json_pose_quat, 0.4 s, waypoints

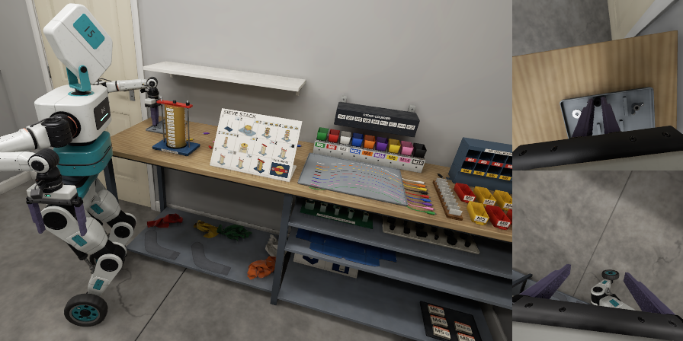R 131 -521 37, 0 0 -100, -99 13 0, 128. L 265 587 28, 0 0 -100, 41 91 0, 17. Base. Camera 623 -1436 750, 14 88 -46, 99 -12 7
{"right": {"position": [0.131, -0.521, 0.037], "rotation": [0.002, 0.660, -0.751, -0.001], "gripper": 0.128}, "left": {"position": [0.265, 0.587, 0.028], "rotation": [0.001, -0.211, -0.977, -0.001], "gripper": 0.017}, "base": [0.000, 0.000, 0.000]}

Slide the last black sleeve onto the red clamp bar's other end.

{"left": {"position": [0.266, 0.446, 0.083], "rotation": [0.002, -0.205, -0.979, -0.001], "gripper": 0.008}}
